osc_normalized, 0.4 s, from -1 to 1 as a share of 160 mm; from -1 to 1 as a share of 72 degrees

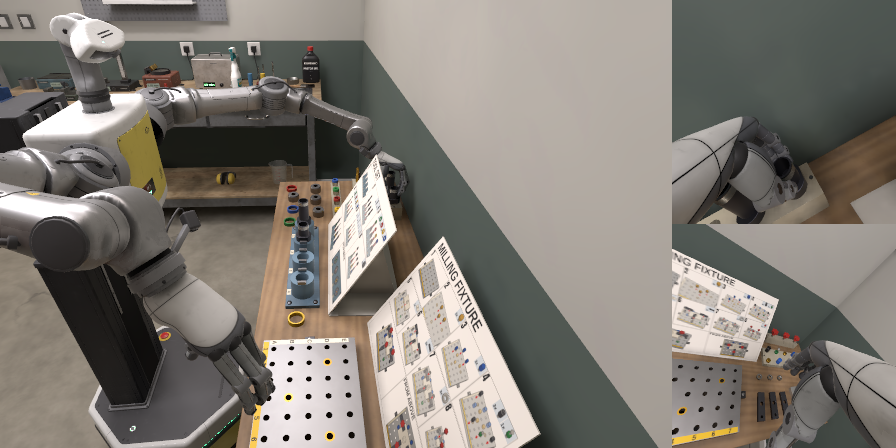R 414 -618 294, 0 0 -100, 81 -59 0, 104, tips 9 -10 133, 25 112 135, 7 113 135, -11 113 131. L 840 205 96, 6 -21 -98, -100 7 -7, 22, tips 15 -32 134, 25 -69 136, 7 -71 136, -11 -65 132. Base. Camera 524 -953 735, 8 83 -55, 100 -10 0

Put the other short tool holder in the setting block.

[0.000, 0.000, 0.000, 0.000, 0.000, 0.000, -1.00, 0.000, 0.000, 0.000, 0.000, 0.000, 0.000, 0.000, 0.000, 0.000, 0.000, 0.000, 0.000, -0.129, 0.023, 0.433, 0.003, -0.002, -0.001, 0.87, 0.001, -0.006, -0.003, 0.000, 0.008, -0.003, 0.000, 0.000, 0.000, 0.000, 0.000, 0.000, 0.000, 0.000, 0.000]
